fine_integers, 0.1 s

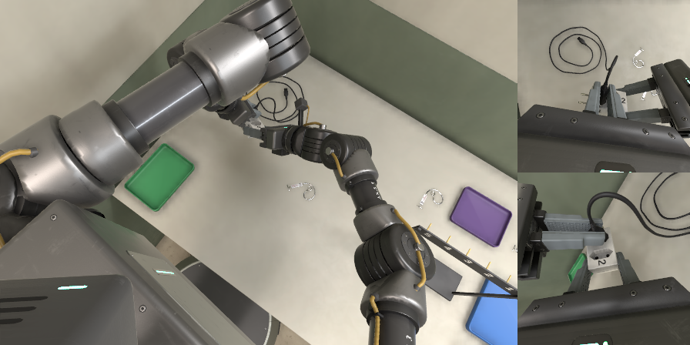R 493 236 944, -11 80 -59, 77 -31 -56, 45. L 523 269 970, 52 -24 -82, -32 -94 8, 13. Base. Camera 190 1 1770, 25 17 -95, 66 -75 4
49283,23587,94425,-19856,-10097,-3644,4451,52281,26883,96989,28128,-4235,8526,1302,0,0,0

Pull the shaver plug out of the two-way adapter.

49306,23498,94418,-19860,-10085,-3653,3465,52475,26847,97218,28142,-4229,8531,0,8,0,1
